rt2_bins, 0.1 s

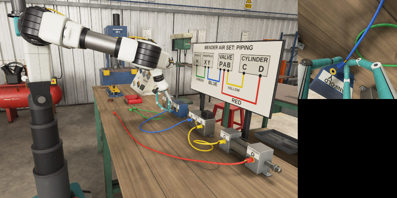R 659 -168 46, 32 -3 -95, 9 100 0, 6, tips 0 -21 198, 2 1 198, -5 1 200. Camera -57 -1014 419, 54 80 -27, 83 -56 0

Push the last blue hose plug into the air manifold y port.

0 128 128 128 128 128 128 230 128 128 128 128 128 128 128 128 128
